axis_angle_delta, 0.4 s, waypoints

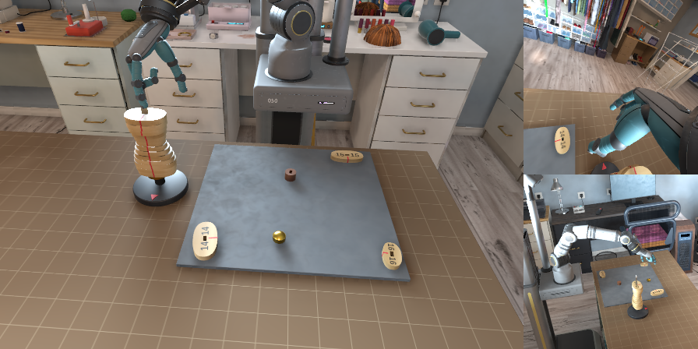R 580 -218 297, 20 28 -94, 77 -63 -3, 44, tips 13 0 105, 13 78 106, 5 37 62. Base. Camera 1106 -19 549, -79 -4 -62, -7 100 1

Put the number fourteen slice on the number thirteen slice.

position: 5.6 5.2 -7.1; rotation: -0.04 -0.07 -1.00 19.0; gripper: 4.4; thumb: 0.0 0.0 0.0; index: 0.0 0.0 0.0; middle: 0.0 0.0 0.0
